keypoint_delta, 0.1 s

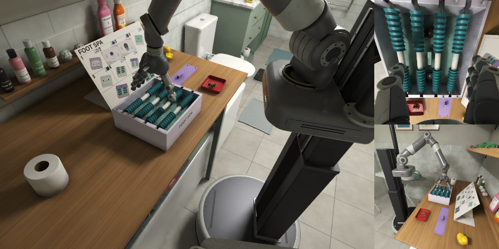R -101 582 803, -3 100 2, -87 -4 49, 152, tips 0 -90 177, 30 92 178, 0 89 178, -30 92 178. Base. Camera 731, 4 69 72, 100 -6 0

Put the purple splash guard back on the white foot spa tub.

R500496502497500502504500498t500505498i500491500m500493500r500491500 B500500500
